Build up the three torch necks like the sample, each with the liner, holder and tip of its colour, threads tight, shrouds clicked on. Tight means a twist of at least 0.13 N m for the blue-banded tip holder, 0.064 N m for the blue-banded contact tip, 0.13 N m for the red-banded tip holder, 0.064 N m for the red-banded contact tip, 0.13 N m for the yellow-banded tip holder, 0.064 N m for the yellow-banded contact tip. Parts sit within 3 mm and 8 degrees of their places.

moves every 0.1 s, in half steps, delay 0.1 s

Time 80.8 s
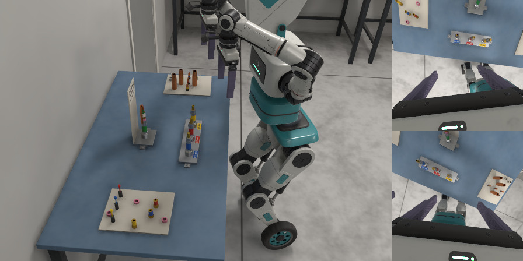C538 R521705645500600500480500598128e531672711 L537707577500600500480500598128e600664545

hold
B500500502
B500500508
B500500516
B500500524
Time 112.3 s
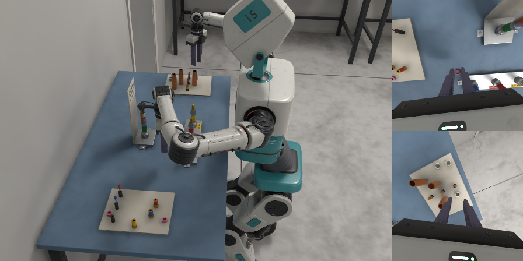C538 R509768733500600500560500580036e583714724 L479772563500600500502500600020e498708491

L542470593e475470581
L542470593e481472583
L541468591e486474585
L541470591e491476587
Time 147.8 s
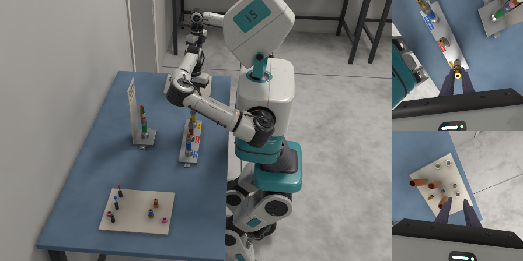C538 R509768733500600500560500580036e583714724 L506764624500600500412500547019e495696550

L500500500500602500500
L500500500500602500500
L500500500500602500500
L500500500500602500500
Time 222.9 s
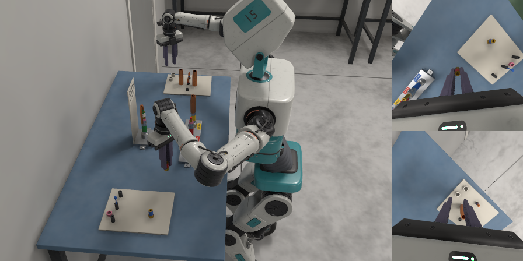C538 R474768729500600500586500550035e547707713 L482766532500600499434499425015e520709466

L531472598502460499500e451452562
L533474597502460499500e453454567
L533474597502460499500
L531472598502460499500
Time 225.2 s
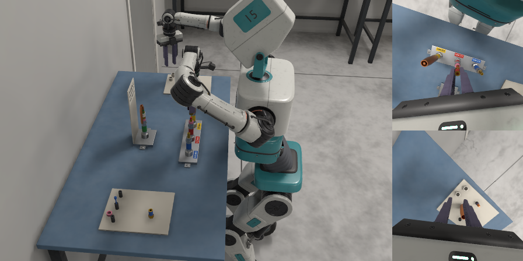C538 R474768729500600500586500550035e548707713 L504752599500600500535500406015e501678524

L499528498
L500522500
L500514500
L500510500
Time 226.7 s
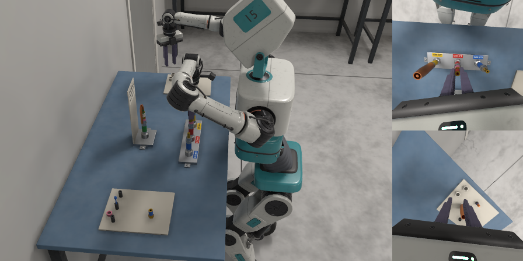C538 R474768729500600500586500550035e548707713 L504760599500600500504500400015e498683525

L500504500499604498500
L500504500499604498500e487526499
L499504498500604500500
L499504498500604500500
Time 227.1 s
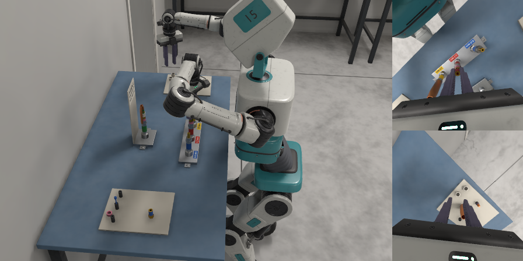C538 R474768729500600500586500550035e548707713 L504760599500600500432500426015e495689525

L499504498500604500500
L499504498500604500500
L499504498500604500500
L499504498500604500500
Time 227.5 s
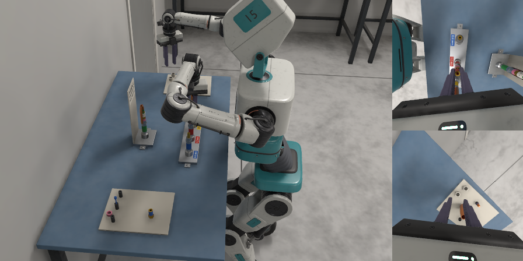C538 R474768729500600500586500550035e548707713 L504760599500600500400500496015e492695525

L499504498500606500500e493522503
L499502498500606500500
L499502498500604500500
L499502498500604500500
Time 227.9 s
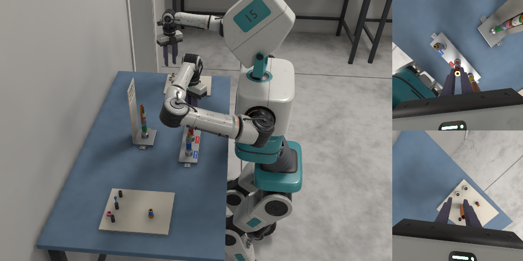C538 R474768729500600500586500550035e548707713 L504760599500600500428500569015e490700526

L499502498500604500500
L499502498500604500500
L499504498500604500500e497516503
L500504500500606500500
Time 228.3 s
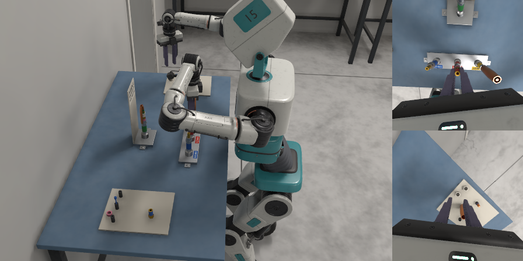C538 R474768729500600500586500550035e548707713 L504760599500600500498500600015e489706527

L500502500500606500500e501496502
L500502500500604500500
L500502500500604500500e498506501
L500504500500600500515
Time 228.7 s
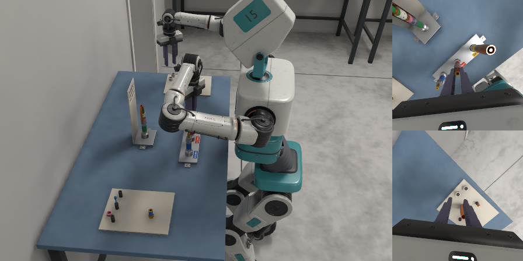C538 R474768729500600500586500550035e547707713 L504760599500600500570500571015e489706527

L500504500500586500510
L500502500500566500500
L500502500500524500500
L500498500500478500500
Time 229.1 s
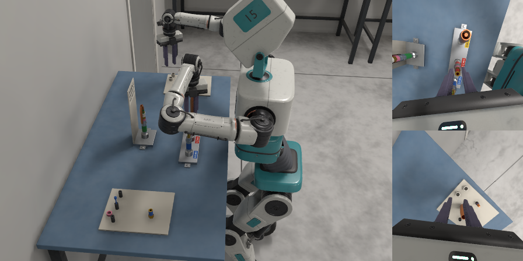C538 R474768729500600500586500550035e548707713 L504760599500600500598500522025e488709528

L500498500500436500500
L498498501500408500500
L500500500500396500500e506476493
L500500500500394500500
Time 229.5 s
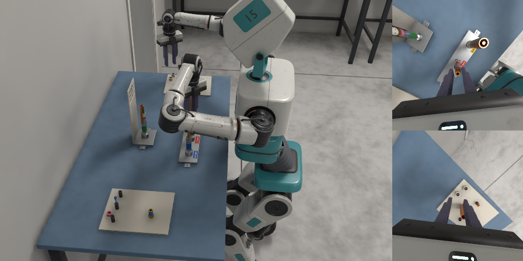C538 R474768729500600500586500550035e548707713 L504760599500600500573500569025e488708527

L500500500500396500500
L500500500500396500500
L499500498500396500500
L500500500500394500500
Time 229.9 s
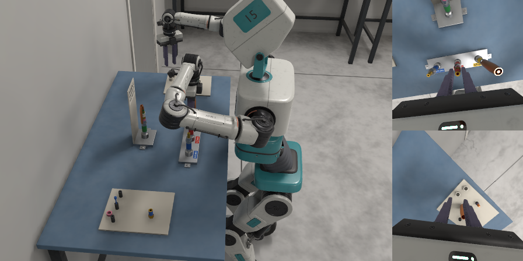C538 R474768729500600500586500550035e547707713 L504760599500600500501500600025e490703526

L500500500500394500500e508472494
L500500500500396500500
L500498500500396500500
L500500500500396500500
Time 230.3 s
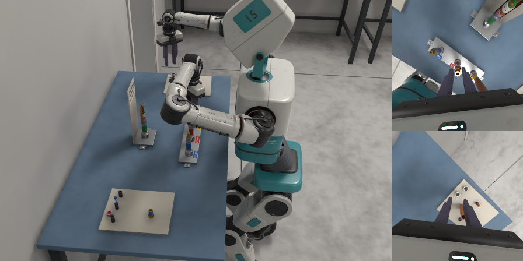C538 R474768729500600500586500550035e547707713 L504760599500600499428500570025e491697526

L500500500501396502500
L500500500501394502500e513470494
L500500500502394499500
L500500500502396499500
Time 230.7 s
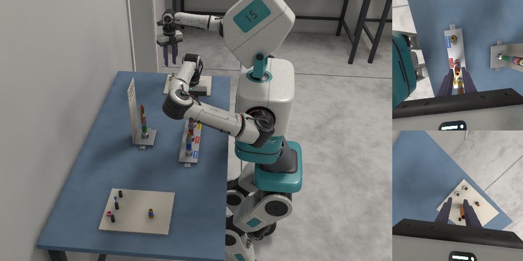C538 R474768729500600500586500550035e547707713 L504760599499600500400499496025e493692525

L500500500500396500500
L500500500500396500500e518466501
L500498500500396500500
L500498500500396500500
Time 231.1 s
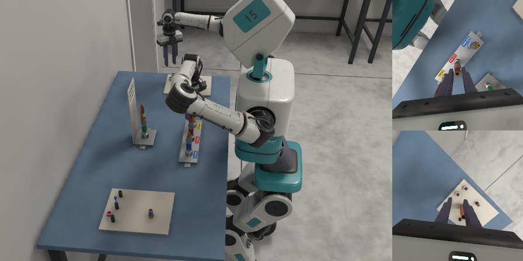C538 R474768729500600500586500550035e547707713 L504760599500600500433500426025e497685525

L500500500500394500500
L500500500500394500500
L500500500500396500500e525464506
L500500500500396500500
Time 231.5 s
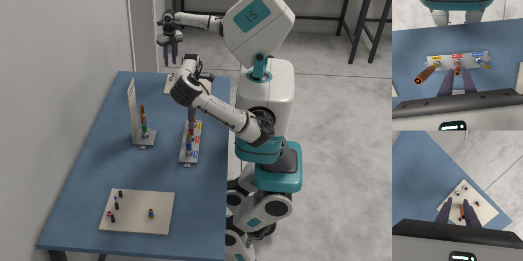C538 R474768729500600500586500550035e547707713 L504760599500600500508500400025e501679525

L502500499500396500500
L502500499500398500475
L500500500500410500500
L500500500500426500500
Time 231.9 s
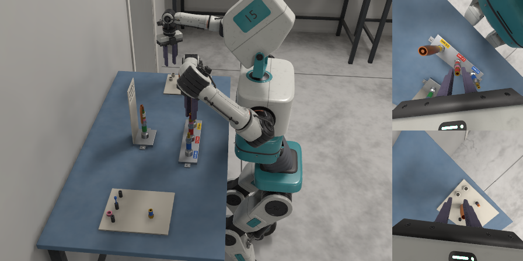C538 R474768729500600500586500550035e547707713 L504760599500600500576500435025e507671527

L500500500500458500500
L500500500500486500500
hold
hold
